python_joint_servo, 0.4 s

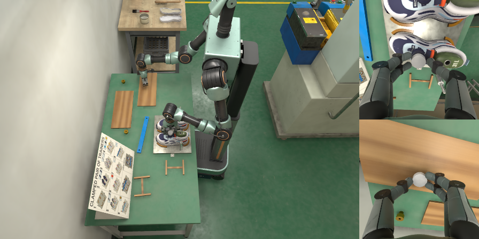R joints 29 -6 53 -5 -82 -111, 561 -185 904, 0 0 -100, -41 91 0, 23, tips 0 -21 146, 12 20 146, -12 20 146. L joints -25 17 129 16 -103 22, 281 281 995, 0 0 -100, -98 -20 0, 31, tips 0 24 146, 12 -23 147, -12 -23 146. Torso joints 928. Base. Camera 146 1032 2323, 6 -54 -84, -99 -14 2
right.servo_j([0.507, -0.098, 0.920, -0.087, -1.425, -1.929])
right.gripper.move(0.023)
right.move_thumb(0.000, -0.021, 0.146)
right.move_index(0.012, 0.020, 0.146)
right.move_middle(-0.012, 0.020, 0.146)
left.servo_j([-0.430, 0.299, 2.255, 0.279, -1.799, 0.392])
left.gripper.move(0.031)
left.move_thumb(0.000, 0.024, 0.146)
left.move_index(0.012, -0.023, 0.147)
left.move_middle(-0.012, -0.023, 0.146)
torso.move(0.928)
base.move(0.000, 0.000, 0.000)

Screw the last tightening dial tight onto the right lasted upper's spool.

right.gripper.move(0.009)
right.move_thumb(0.000, -0.015, 0.144)
right.move_index(0.012, 0.016, 0.145)
right.move_middle(-0.012, 0.015, 0.145)
left.servo_j([-0.426, 0.296, 2.254, 0.279, -1.802, 1.329])
left.gripper.move(0.030)
